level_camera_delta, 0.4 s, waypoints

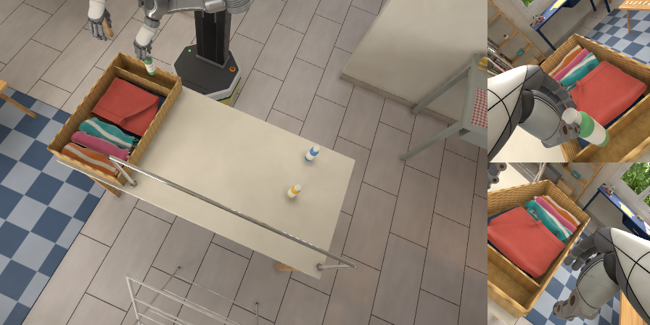R -536 1135 1055, 0 100 0, -26 0 -96, 61, tips 12 12 134, 25 90 135, 7 90 135, -11 90 131. L -340 1132 940, 0 100 0, 54 0 84, 20, tips 16 -35 133, 25 -71 135, 7 -71 135, -11 -66 131. Base. Camera 2218, 10 93 34, 99 -10 0

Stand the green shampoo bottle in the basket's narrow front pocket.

R500500500500500500501t500501500i500499500m500500500r500499500 L459517537500502501486t500482494i499513496m500505498r500501500 B500500500
